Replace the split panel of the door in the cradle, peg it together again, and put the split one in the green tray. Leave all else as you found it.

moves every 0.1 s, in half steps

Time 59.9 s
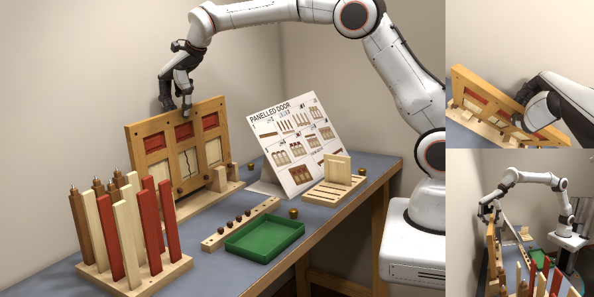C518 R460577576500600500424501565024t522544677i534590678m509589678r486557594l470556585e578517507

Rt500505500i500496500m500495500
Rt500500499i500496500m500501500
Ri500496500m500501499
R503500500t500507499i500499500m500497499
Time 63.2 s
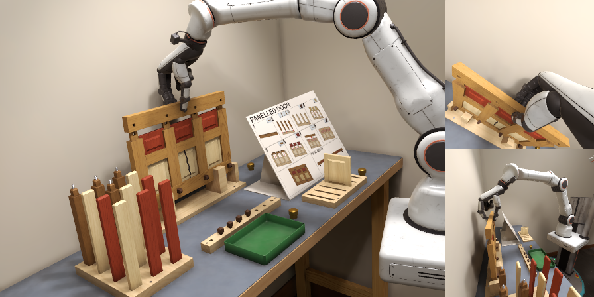C518 R460572576499600500424500565016t521548677i533586678m508585678r485561580l469559572e578517507

R503502500
R503504500
R503504500
hold
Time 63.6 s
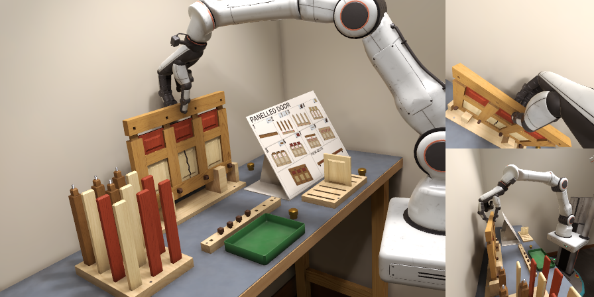C518 R460574576499600500424500565016t521548676i533586678m508585677r485561580l469559572e578517506

hold
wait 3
R503494500
R503492500501500498500
R503488500
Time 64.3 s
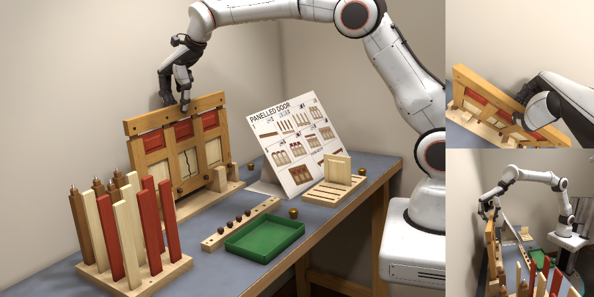C518 R460574576500600500424500565016t521548676i533586678m508585677r485561580l469559572e578517506

R501486498
R503486500
R503488500501500498500
R503486500
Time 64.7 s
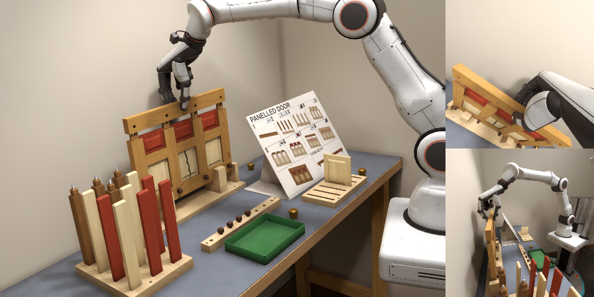C518 R460571576501600501424500565016t521548676i533586678m508585677r485561580l469559572e578517507

R501486498
R501486498
R503490500
R503492500
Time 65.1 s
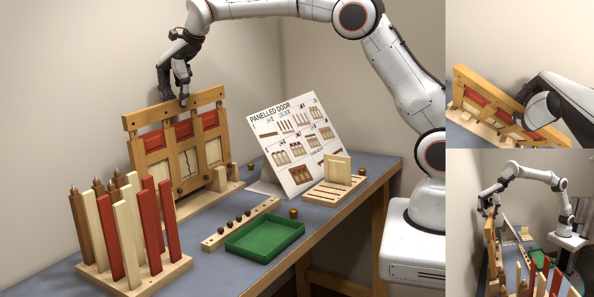C518 R460569576501600501424500565016t521548676i533586678m508585677r485561580l469559572e577517507

hold
hold
hold
R503484500
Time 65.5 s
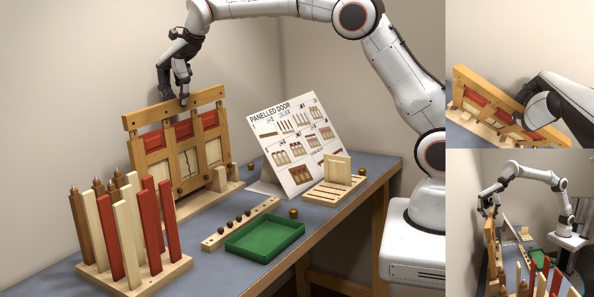C518 R460569576501600501424500565016t521548676i533586678m508585677r485561580l469559572e577517507

R505472496
R518464486
R532468472
R546474444t501526490
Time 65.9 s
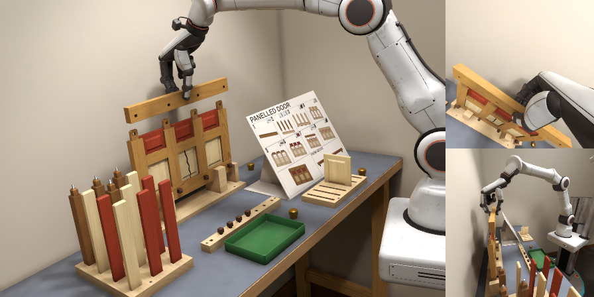C518 R463563573501600501424500565016t521548676i533586678m508585677r485561580l469559572e581515504

R554486421
R555502406
R551520405
R537554430
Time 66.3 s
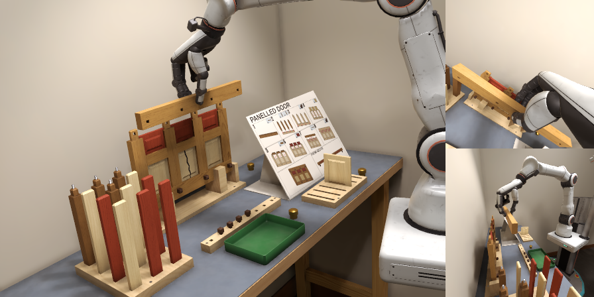C518 R475565553500600502424499565016t521548676i533586678m508585677r485561580l469559572e597507493

R525588458498498499500
R512618484
R507626498
R504630501497498500500
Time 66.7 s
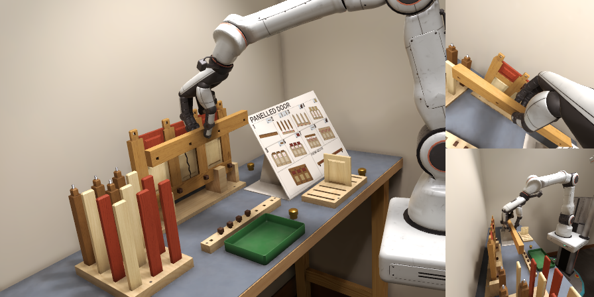C518 R477587549500600501423500564016t521548676i533586678m508585677r485561580l469559572e600506491

R507634501497498500500
R506630502
R506630502
R506628502
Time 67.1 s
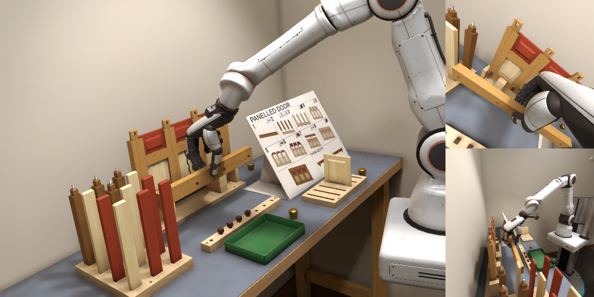C518 R478617549501600500423501563016t521548676i533586678m508585677r485561580l469559572e592508494

R504620501
R504608501499500502500
R504586501
R503564502
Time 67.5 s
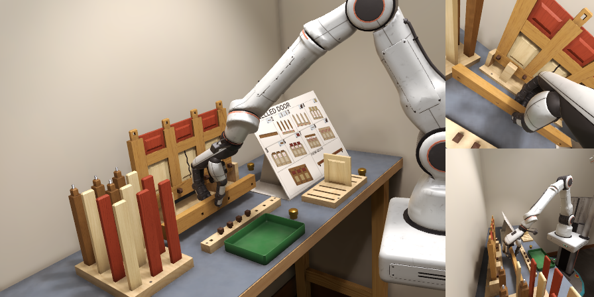C518 R479641549501600498422502563016t521548676i533586678m508585677r485561580l469559572e582513499

R500544500
R500528500502500501500
R502514501
R502504501
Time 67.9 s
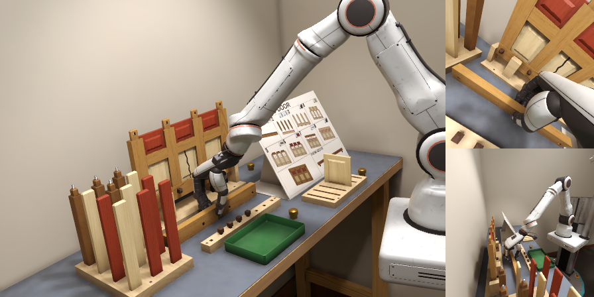C518 R479649549500600499422501563016t521548676i533586678m508585677r485561580l469559572e578515501

hold
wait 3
R502496501
hold
hold
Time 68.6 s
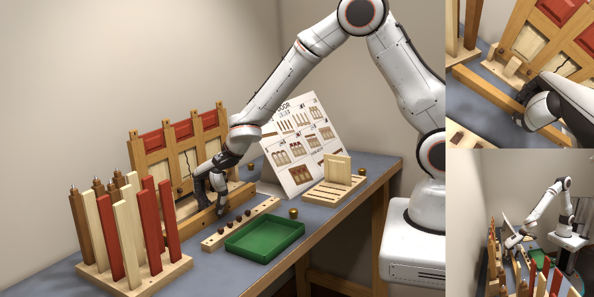C518 R479649549500600499422501563016t521548676i533586678m508585677r485561580l469559572e578515501

R502498501
hold
hold
R503496500t500513496i500494498m500492497
R503494500t501500500i500499500m500499500
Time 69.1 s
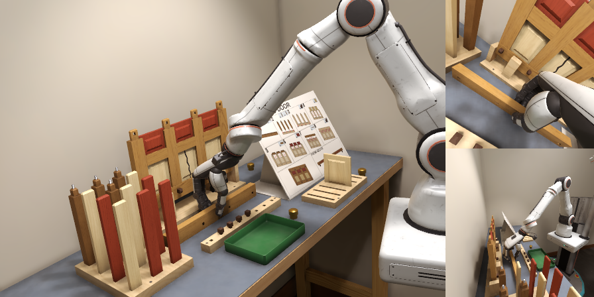C518 R479649549500600499422501563017t521547676i533586678m508585677r485561580l469559572e578515501

R503492500t500499500i500501500m500501500
R503486500t500499500i499502500m500502500
R501466498t500499500i500503500m500502500
R500442500t500502500i500500499m500500499
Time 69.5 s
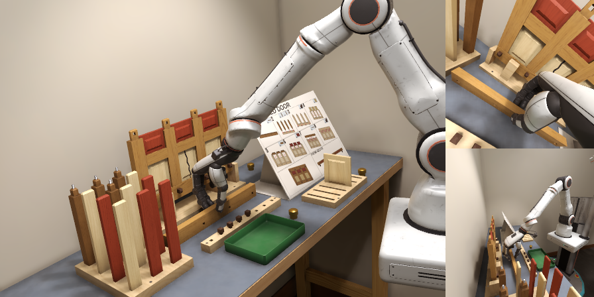C518 R478644549500600499422500563022t521545677i533588678m508588678r485561580l469559572e580514500

R500418503t500500499i500501500m500500499
R501402508t500499499m500501500r500498503l500499502
R501384516t500498500i501501501r501495505l501497508
R500378520r501498509l500499506
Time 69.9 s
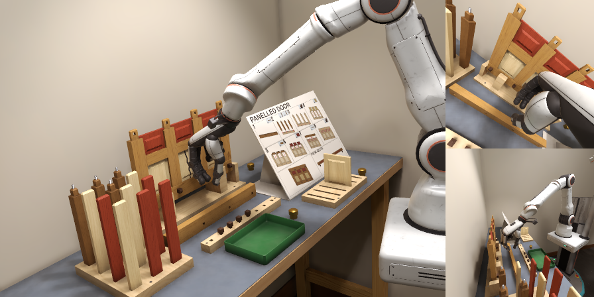C518 R478621552499600500422500563023t521544676i533589678m508588677r486557584l469557577e589510496

R497374520r501499505l500499503
R497370520500502500500m500501500r500500503l501500502
R498372522r499500503l501500503
R497374523r499500503l500501504
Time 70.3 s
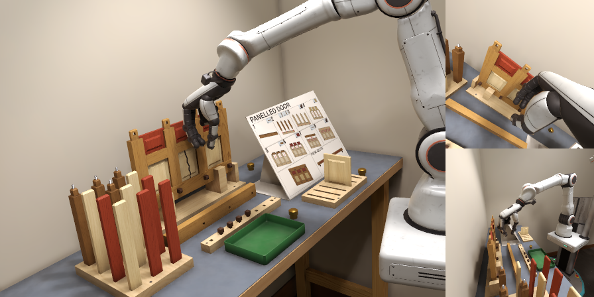C518 R477594557499600500423500564024t521544677i534589678m509589677r486557590l469557581e596507494

R492386527r500500503l500500502
R484402533r500500503l500500502
R470426542501502498500r500500503l501499501
R456454550l501499501
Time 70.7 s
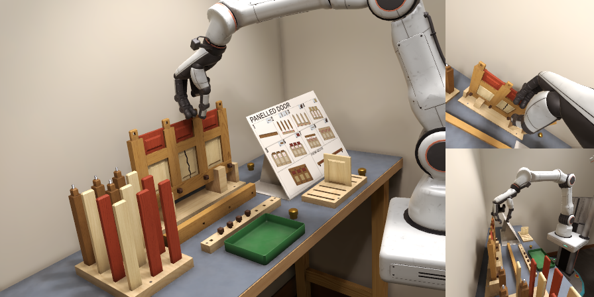C518 R472575564500600500424500565024t521544677i534589678m509589677r486557593l469556583e593508496

R446480557l501499501
R445500558
R453518547
R468528531l500500501
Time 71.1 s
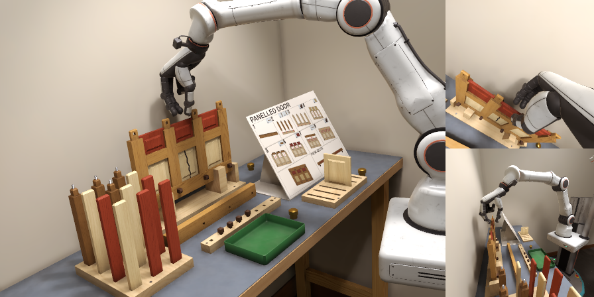C518 R461576575501600499424501565024t521544677i534589678m509589677r486557594l470556584e580516505

R486536515
R496542505
R503534500
R503522500t501503500i500497500m500498501
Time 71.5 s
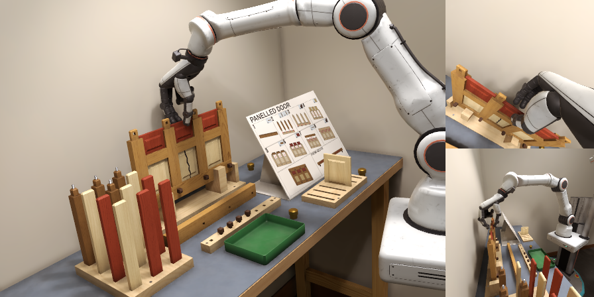C518 R460584577500600500424500565024t521544677i534589678m509589677r486557594l470556585e578517507

R503508500t501505500i500494500m500496501
Rm500496500
Rt500504500i500494500m500494500
Rt500504500i500494500m500494500
